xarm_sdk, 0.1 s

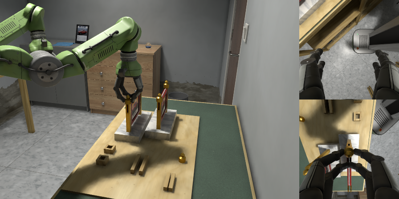R 524 -200 178, 0 0 -100, -68 74 0, 18, tips 19 -17 145, 18 17 146, -18 4 142, -18 -5 142. L 307 128 222, -1 -30 -95, -100 2 0, 126, tips 18 74 147, 18 -74 147, -18 -74 147, -18 74 147. Base. Camera 58 -990 549, 54 75 -38, 82 -58 1
right.set_servo_cartesian([524.1, -199.9, 177.6, -179.9, 0.1, -137.4])
right.set_gripper_position(120)
right.move_thumb(18.6, -16.8, 145.5)
right.move_index(18.4, 17.0, 145.6)
right.move_middle(-18.4, 4.3, 141.6)
right.move_ring(-18.4, -5.2, 141.6)
left.set_servo_cartesian([307.1, 128.2, 221.7, 179.9, -17.3, -91.3])
left.set_gripper_position(850)
left.move_thumb(18.4, 74.0, 146.6)
left.move_index(18.4, -74.1, 146.5)
left.move_middle(-18.4, -74.1, 146.5)
left.move_ring(-18.4, 74.1, 146.5)
base.move(0.0, 0.0, 0.0)

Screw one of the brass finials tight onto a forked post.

right.set_servo_cartesian([527.6, -207.9, 177.8, -180.0, 0.1, -164.9])
right.set_gripper_position(21)
right.move_thumb(18.6, 11.5, 130.2)
right.move_index(18.4, -24.1, 120.2)
right.move_middle(-18.4, -22.9, 123.5)
right.move_ring(-18.4, 22.4, 123.6)
left.set_servo_cartesian([306.6, 128.1, 221.9, 179.8, -17.2, -91.3])
base.move(-0.1, 0.1, 0.0)
